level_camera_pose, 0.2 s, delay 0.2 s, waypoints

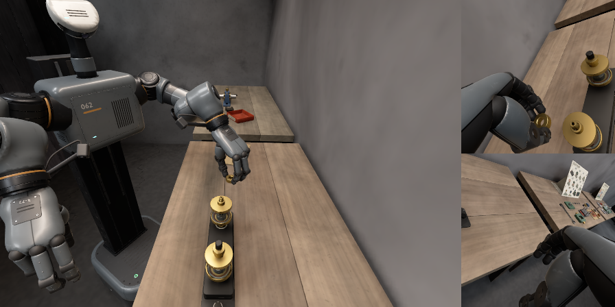R -284 364 222, 0 100 0, 53 0 -85, 62, tips 17 7 124, 27 86 125, 6 86 125, -13 40 67. L 9 359 469, 2 100 -1, -76 3 65, 20, tips 17 -28 123, 25 -66 124, 6 -65 125, -14 -43 57. Base. Camera 564, 1 52 85, 100 -2 0
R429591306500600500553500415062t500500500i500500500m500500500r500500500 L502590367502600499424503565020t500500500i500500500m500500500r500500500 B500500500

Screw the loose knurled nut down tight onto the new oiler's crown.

R429591306499600500554501416063t500499500m500501500r500500499 L496598361502600498424503565006t501494498i500503499m500503499 B500500501
